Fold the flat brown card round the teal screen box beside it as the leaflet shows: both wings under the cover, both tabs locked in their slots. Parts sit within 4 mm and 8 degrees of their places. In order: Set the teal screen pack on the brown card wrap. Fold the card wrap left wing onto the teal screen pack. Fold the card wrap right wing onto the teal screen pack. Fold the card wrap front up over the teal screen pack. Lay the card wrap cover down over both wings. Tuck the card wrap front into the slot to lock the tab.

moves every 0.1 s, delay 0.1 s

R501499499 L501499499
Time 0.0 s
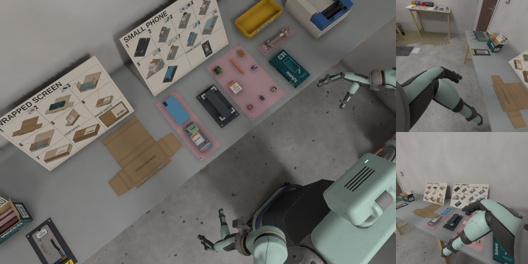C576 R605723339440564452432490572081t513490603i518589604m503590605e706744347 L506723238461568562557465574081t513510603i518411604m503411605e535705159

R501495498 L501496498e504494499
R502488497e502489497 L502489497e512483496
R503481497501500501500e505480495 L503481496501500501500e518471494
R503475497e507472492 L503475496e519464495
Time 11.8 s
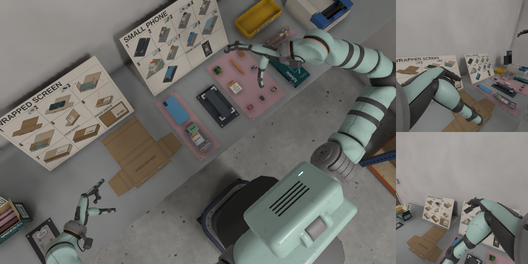C576 R528692345440564452431490572081t512469589i518610590m503611591e637699343 L425735260568560541538519410060t513511603i513412604m505464562e445730163

R498495497488502505500e499506502
R497494497482503507500e499505501
R496492497476504509500e501509501
R495489498471505510500e498512503
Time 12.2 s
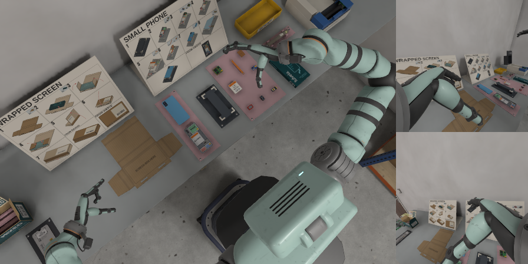C576 R526690344435550443434500575081t512469589i518610590m503611591e637702344 L425735260568560541538519410060t513511603i513412604m505464562e445730163

R495487500465505511500e499515503
R497486504459505513500e500516502
R500484509454506514500e500518501
R502484514449505514500e500521501
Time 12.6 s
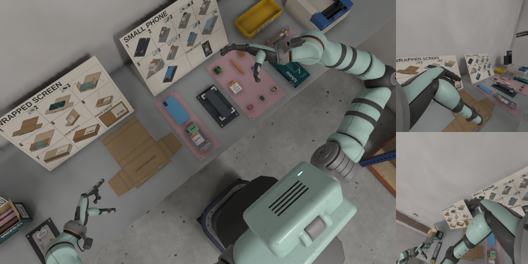C576 R523684344425504434438530572081t512469589i518610590m503611591e637708345 L425735260568560541538519410060t513511603i513412604m505464562e445730163

R505486521444504515500e500521500
R509489529440503516500
R513493535436502518500
R517500541433501519500
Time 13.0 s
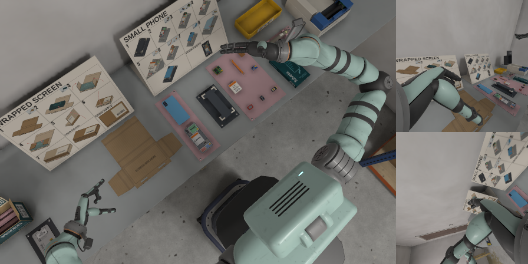C576 R525676355428440465431564534081t512469589i518610590m503611591e638717344 L425735260568560541538519410060t513511603i513412604m505464562e445730163

R522509546431499522500
R527518549429498525500
R530528550429498528500e506526489
R533537548430499531500
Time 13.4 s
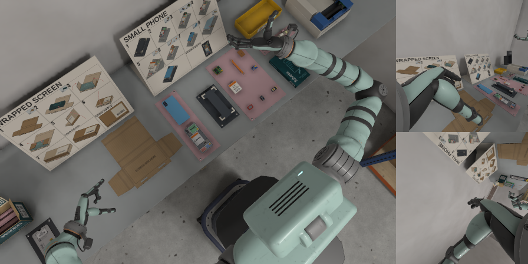C576 R535679378451425544413539470081t512469589i518610590m503611591e641729341 L425735260568560541538519410060t513511603i513412604m505464562e445730163

R536545544432499535500e507524485
R538552539435501538500e508524483
R540556532438504541500e508522482
R541559524442507543500e508521481
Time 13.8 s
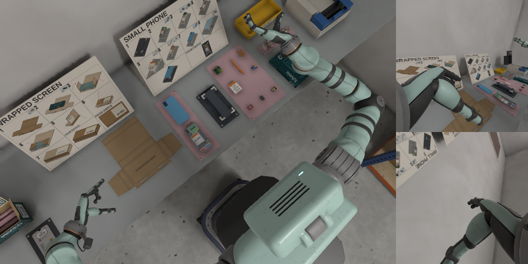C576 R551702401475487596416454472081t512469589i518610590m503611591e644739334 L425735260568560541538519410060t513511603i513412604m505464562e445730163

R541561517447510543500e508519480
R541560511452514543500e508517480
R541558505456517542500e508515479
R540554499461519540500e508513479
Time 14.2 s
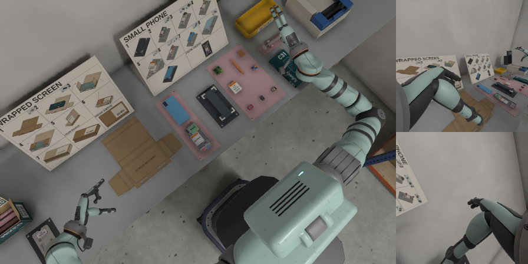C576 R569732409474551582465416541081t512469589i518610590m503611591e649748324 L425735260568560541538519410060t513511603i513412604m505464562e445730163

R539550495466521537500e507511480
R537547492471523533500e506510481 L501499499
R534542489475523529500e505508483
R531537487479522525500e505507484
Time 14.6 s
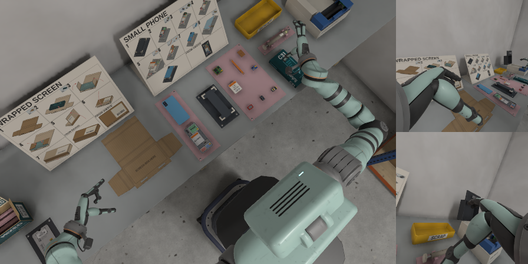C576 R586756407459571558527449581081t512469589i518610590m503611591e653753315 L425735260568560541538519410060t513511603i513412604m505464562e445730163

R528531487483521521500e504506486
R524525488486519517500e503504488
R520520488488516514500e502503490
R516516490491513510500e503502492
